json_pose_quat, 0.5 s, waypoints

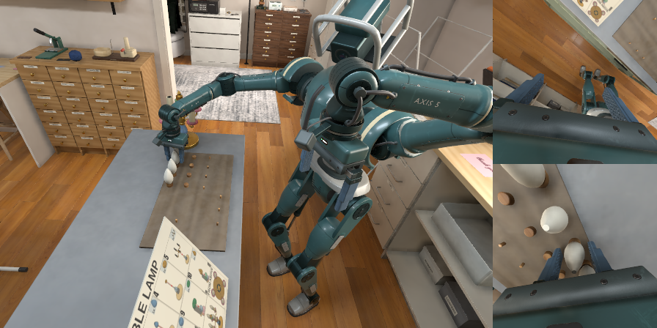R 557 -298 48, 0 0 -100, 80 -60 0, 48. L 370 348 402, 0 0 -100, 0 -100 0, 110. Base. Camera 688 653 763, -34 -71 -62, -92 40 5
{"right": {"position": [0.557, -0.298, 0.048], "rotation": [0.002, -0.894, -0.448, 0.000], "gripper": 0.048}, "left": {"position": [0.370, 0.348, 0.402], "rotation": [0.000, -1.000, -0.001, 0.000], "gripper": 0.110}, "base": [0.000, 0.000, 0.000]}

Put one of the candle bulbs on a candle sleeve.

{"right": {"position": [0.556, -0.297, 0.047], "rotation": [0.001, -0.894, -0.448, -0.001], "gripper": 0.008}}
